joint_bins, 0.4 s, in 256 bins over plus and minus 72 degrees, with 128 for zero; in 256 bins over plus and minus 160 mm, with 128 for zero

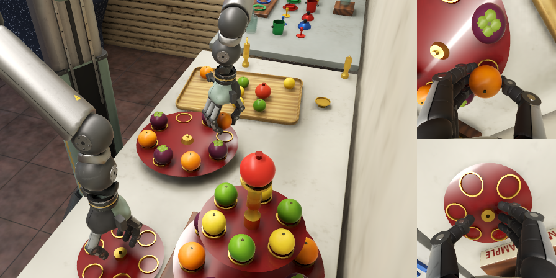R joints 79 30 -123 57 -51 11 31, 604 -332 845, 0 0 -100, -5 100 0, 43, tips 0 -32 145, 23 29 146, 0 29 146, -23 29 146. L joints 77 26 -106 88 -67 -11 42, 514 128 900, 1 -1 -100, 33 94 -1, 41, tips 0 29 145, 23 -25 147, 0 -30 147, -23 -23 146. Torso joints 887. Base. Camera 1129 -557 1585, -55 55 -63, 71 70 0

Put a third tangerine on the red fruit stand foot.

128 128 128 128 128 128 128 87 128 128 128 128 128 128 128 128 128 128 128 128 125 127 127 123 132 127 124 54 128 128 128 128 128 128 128 128 128 128 128 128 128 128 128 128
